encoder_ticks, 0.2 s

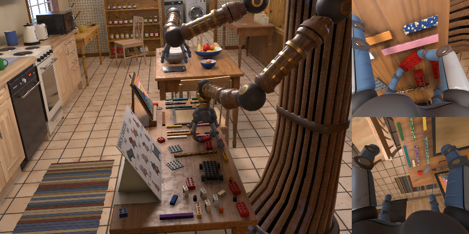R joints 29 66 79 96 -66 -102 -130, 259 -852 1074, 0 0 -100, 98 18 0, 195, tips 0 -110 179, 109 0 179, 0 109 179, -109 0 179. L joints -4 45 -96 87 44 -83 104, 382 -233 780, 0 0 -100, -99 -14 0, 57, tips 0 39 177, 139 0 163, 0 -38 177, -139 0 163. Torso joints 483. Base. Camera 1150 1199 1598, -36 -85 -39, -91 41 -4
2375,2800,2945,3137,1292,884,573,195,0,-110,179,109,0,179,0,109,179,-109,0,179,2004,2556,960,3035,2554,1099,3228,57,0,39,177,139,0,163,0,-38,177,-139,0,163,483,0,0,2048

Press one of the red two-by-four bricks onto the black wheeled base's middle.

2375,2800,2945,3137,1292,884,573,195,0,-110,179,109,0,179,0,109,179,-109,0,179,2006,2556,960,3039,2554,1096,3229,42,0,19,168,131,0,169,0,-8,163,-131,0,169,483,0,0,2048
